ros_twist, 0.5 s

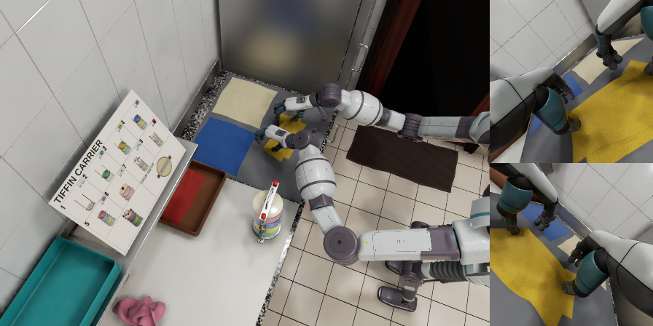R 893 -221 39, 30 1 -95, 92 26 29, 50, tips 21 23 153, 30 93 154, 6 93 155. L 915 -53 36, 31 0 -95, -93 21 -30, 50, tips 21 -23 153, 30 -94 155, 5 -93 155. Base. Camera 622 894 1519, 20 -47 -86, -92 -40 0

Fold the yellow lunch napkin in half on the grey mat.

right_twist: {linear: {x: 0.003, y: 0.000, z: -0.009}, angular: {x: 0.00, y: 0.00, z: 0.00}}
right_gripper: {position: 0.050}
right_thumb: {thumb_x: 0.000, thumb_y: 0.000, thumb_z: 0.000}
right_index: {index_x: 0.000, index_y: 0.000, index_z: 0.000}
right_middle: {middle_x: 0.000, middle_y: 0.000, middle_z: 0.000}
left_twist: {linear: {x: 0.003, y: 0.000, z: -0.009}, angular: {x: 0.00, y: 0.00, z: 0.00}}
left_gripper: {position: 0.050}
left_thumb: {thumb_x: 0.000, thumb_y: 0.000, thumb_z: 0.000}
left_index: {index_x: 0.000, index_y: 0.000, index_z: 0.000}
left_middle: {middle_x: 0.000, middle_y: 0.000, middle_z: 0.000}
cmd_vel: {linear: {x: 0.000, y: 0.000}, angular: {z: 0.000}}
